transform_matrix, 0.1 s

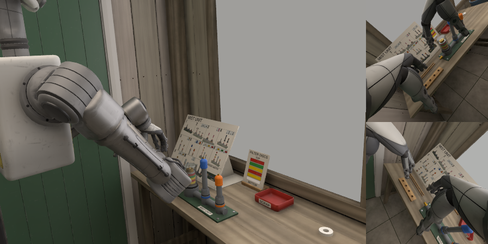R 522 118 203, 0 0 -100, 94 34 0, 104, tips 9 -10 133, 25 112 135, 6 113 135, -11 113 131. L 502 270 183, 4 -3 -100, -86 50 -5, 104, tips 9 10 133, 25 -112 135, 6 -113 135, -11 -113 131. Base. Camera -157 -869 585, 64 74 -21, 74 -67 -7
right matrix: -0.341 0.940 0.001 0.522 0.940 0.341 0.003 0.118 0.003 0.002 -1.000 0.203; gripper: 0.104; thumb: 0.009 -0.010 0.133; index: 0.025 0.112 0.135; middle: 0.006 0.113 0.135; ring: -0.011 0.113 0.131
left matrix: -0.501 -0.865 0.043 0.502 -0.866 0.500 -0.029 0.270 0.004 -0.052 -0.999 0.183; gripper: 0.104; thumb: 0.009 0.010 0.133; index: 0.025 -0.112 0.135; middle: 0.006 -0.113 0.135; ring: -0.011 -0.113 0.131
base: 0.000 0.000 0.000

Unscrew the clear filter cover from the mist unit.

right matrix: -0.344 0.939 0.002 0.521 0.939 0.344 0.004 0.119 0.003 0.004 -1.000 0.204; middle: 0.007 0.113 0.135
left matrix: -0.501 -0.865 0.043 0.501 -0.866 0.500 -0.028 0.270 0.003 -0.051 -0.999 0.183
base: 0.004 0.000 -0.007
